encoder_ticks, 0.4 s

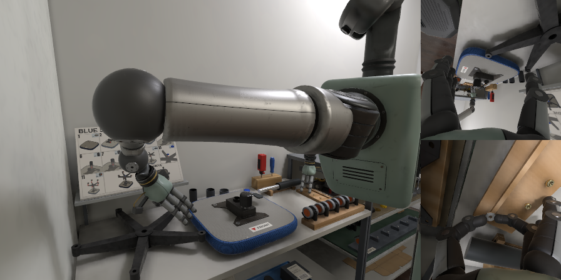R joints 77 58 -125 37 -54 32 -22, 460 -692 26, -1 4 -100, -21 98 5, 11, tips 0 -15 129, 23 92 137, 0 13 131, -23 92 137. L joints 110 67 -122 101 -51 29 -42, 523 289 223, 7 -54 -84, 99 13 0, 126, tips 0 76 145, 23 -74 147, 0 -74 147, -23 -74 147. Torso joints 628. Base. Camera -57 690 568, 69 -70 -17, -71 -70 -2
2923,2713,630,2468,1434,2416,1798,11,0,-15,129,23,92,137,0,13,131,-23,92,137,3294,2810,660,3203,1468,2375,1568,126,0,76,145,23,-74,147,0,-74,147,-23,-74,147,628,0,0,2048

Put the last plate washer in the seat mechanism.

3014,2797,659,2675,1383,2280,1778,7,0,-14,128,23,95,135,0,11,130,-23,93,136,3295,2811,660,3203,1467,2375,1568,126,0,76,145,23,-74,147,0,-74,147,-23,-74,147,628,0,0,2048
